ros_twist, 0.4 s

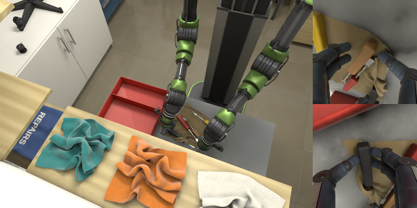R 517 -172 30, 0 0 -100, -97 25 0, 16, tips 0 -17 144, 12 16 146, -12 17 146. L 519 17 27, -33 -11 -94, 93 -21 -30, 47, tips 0 33 146, 12 -31 146, -12 -31 147. Base. Camera 951 33 1183, -42 -24 -88, -38 92 -8

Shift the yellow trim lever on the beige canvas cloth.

right_twist: {linear: {x: -0.002, y: -0.009, z: -0.002}, angular: {x: 0.00, y: 0.00, z: 0.00}}
right_gripper: {position: 0.001}
right_thumb: {thumb_x: 0.000, thumb_y: 0.000, thumb_z: 0.000}
right_index: {index_x: 0.000, index_y: 0.000, index_z: 0.000}
right_middle: {middle_x: 0.000, middle_y: 0.000, middle_z: 0.000}
left_twist: {linear: {x: 0.000, y: 0.000, z: 0.000}, angular: {x: 0.00, y: 0.00, z: 0.00}}
left_gripper: {position: 0.054}
left_thumb: {thumb_x: 0.000, thumb_y: -0.006, thumb_z: -0.002}
left_index: {index_x: 0.000, index_y: 0.000, index_z: 0.000}
left_middle: {middle_x: 0.000, middle_y: 0.000, middle_z: 0.000}
cmd_vel: {linear: {x: 0.000, y: 0.000}, angular: {z: 0.000}}
